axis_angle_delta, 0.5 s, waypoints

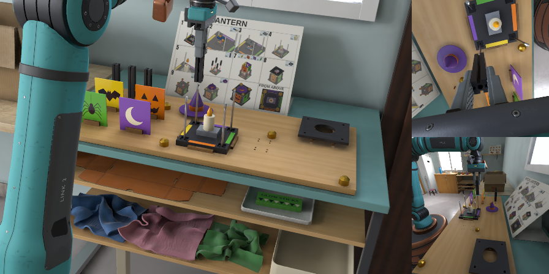R 763 -46 247, 0 0 -100, -100 -6 0, 19. Camera -422 -457 607, 86 27 -44, 33 -94 7

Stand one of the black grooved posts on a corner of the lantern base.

position: 0.0 0.1 -7.3; gripper: 0.0
